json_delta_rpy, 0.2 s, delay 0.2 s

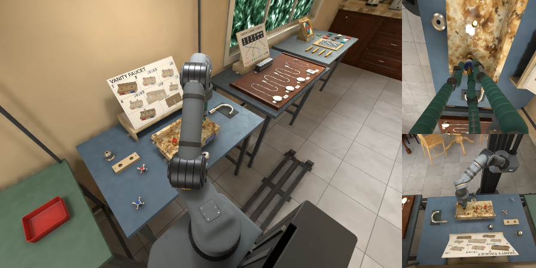R 510 -384 163, 0 -1 -100, 67 74 -1, 25. Base. Camera -3 115 806, 49 -46 -74, -69 -73 0

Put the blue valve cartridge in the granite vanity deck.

{"arm": {"position": {"x": 1.7, "y": -1.2, "z": -4.3}, "grip": 0.12}}
